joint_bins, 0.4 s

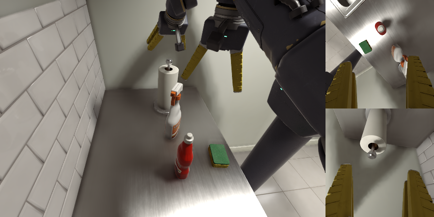R joints 134 17 -127 98 152 -123 6, 575 -218 1270, 8 -60 -79, 99 13 0, 110. L joints 105 25 -72 108 -122 139 -80, 476 76 1272, 0 0 -100, 90 -44 0, 110. Camera 641 435 1486, -8 -76 -65, -100 6 5

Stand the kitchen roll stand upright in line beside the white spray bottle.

done
